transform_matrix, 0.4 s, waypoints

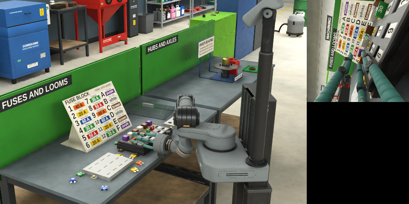R 438 -373 893, 84 -54 -4, -48 -71 -51, 34. Base. Camera 426 1730 1875, -4 -94 -35, -100 4 0
matrix: -0.255 -0.483 0.838 0.438 -0.448 -0.709 -0.545 -0.373 0.857 -0.514 -0.035 0.893; gripper: 0.034
base: 0.000 0.000 0.000

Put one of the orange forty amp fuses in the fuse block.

matrix: -0.243 -0.489 0.837 0.437 -0.453 -0.706 -0.544 -0.373 0.858 -0.512 -0.050 0.890; gripper: 0.049
